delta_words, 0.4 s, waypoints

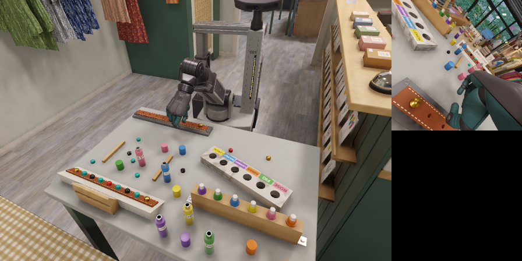R -88 541 723, -12 99 7, -42 1 -91, 7, tips 18 29 104, 18 67 105, 7 36 87, -9 32 78, -18 32 70. Base. Camera 581, -3 62 78, 100 5 0

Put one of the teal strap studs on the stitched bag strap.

R left 161 down 2 near 30 tipnear 4 tipright 7 close 1t500500500i500500500m500500499r500500500l500500501 B500500500
